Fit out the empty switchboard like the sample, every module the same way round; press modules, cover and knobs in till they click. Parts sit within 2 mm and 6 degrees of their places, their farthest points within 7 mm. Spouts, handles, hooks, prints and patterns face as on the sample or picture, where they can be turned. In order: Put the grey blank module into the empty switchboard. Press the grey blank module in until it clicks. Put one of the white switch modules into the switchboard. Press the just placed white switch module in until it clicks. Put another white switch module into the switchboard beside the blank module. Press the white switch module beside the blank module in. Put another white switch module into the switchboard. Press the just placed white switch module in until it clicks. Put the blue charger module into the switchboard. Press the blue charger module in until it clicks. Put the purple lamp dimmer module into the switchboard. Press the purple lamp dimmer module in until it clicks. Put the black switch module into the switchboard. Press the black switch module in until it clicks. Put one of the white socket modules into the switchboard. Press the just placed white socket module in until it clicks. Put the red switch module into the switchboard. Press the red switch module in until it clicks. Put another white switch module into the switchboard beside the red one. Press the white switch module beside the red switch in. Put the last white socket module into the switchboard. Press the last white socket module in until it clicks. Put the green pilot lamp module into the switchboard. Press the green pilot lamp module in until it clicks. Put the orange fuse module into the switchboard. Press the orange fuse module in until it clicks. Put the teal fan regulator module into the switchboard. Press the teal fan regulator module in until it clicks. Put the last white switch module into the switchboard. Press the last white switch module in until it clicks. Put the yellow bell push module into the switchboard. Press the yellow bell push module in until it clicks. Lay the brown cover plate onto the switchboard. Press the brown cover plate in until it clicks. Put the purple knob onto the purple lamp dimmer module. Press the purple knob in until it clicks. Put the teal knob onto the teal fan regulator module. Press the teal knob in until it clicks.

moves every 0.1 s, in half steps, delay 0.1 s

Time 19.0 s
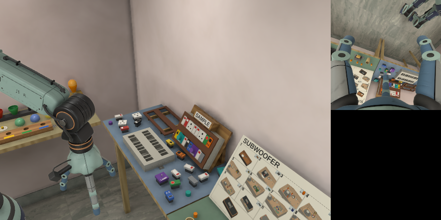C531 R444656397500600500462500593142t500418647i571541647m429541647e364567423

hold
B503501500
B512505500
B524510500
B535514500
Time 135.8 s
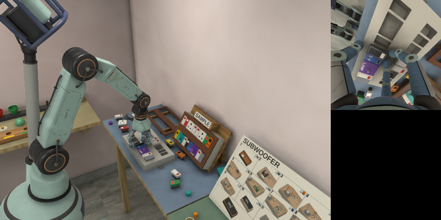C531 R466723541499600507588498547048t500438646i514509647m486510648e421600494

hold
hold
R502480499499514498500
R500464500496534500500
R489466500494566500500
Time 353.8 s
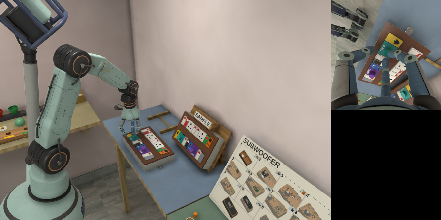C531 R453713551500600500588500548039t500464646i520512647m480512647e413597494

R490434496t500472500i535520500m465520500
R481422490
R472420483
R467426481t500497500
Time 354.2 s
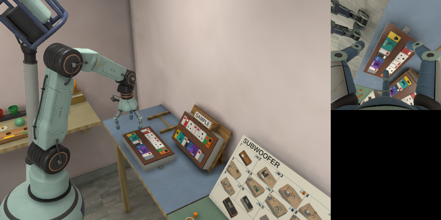C531 R450700550500600500588500548106t500438647i553530647m447530647e409594488

R470438484
R476454488
R489476494
hold
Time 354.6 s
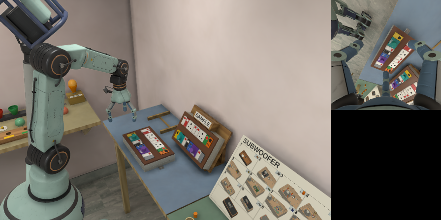C531 R444687547500600500588500548111t500436647i555531647m445532647e401590479

hold
R500502500
hold
hold
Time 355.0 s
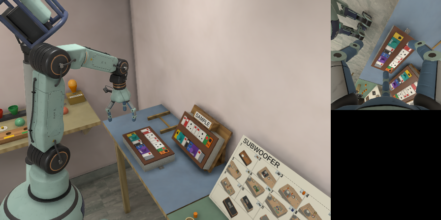C531 R444687547500600500588500548111t500436647i555531647m445532647e401590479

hold
hold
hold
hold
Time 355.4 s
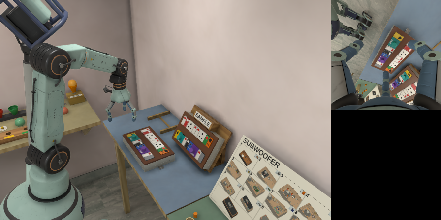C531 R444687547500600500588500548111t500436647i555531647m445532647e401590479

hold
hold
hold
hold
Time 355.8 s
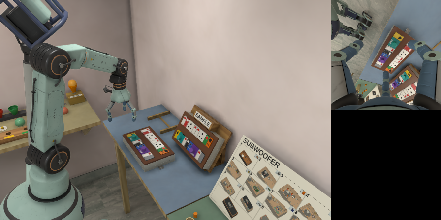C531 R444687547500600500588500548111t500436647i555531647m445532647e401590479

done
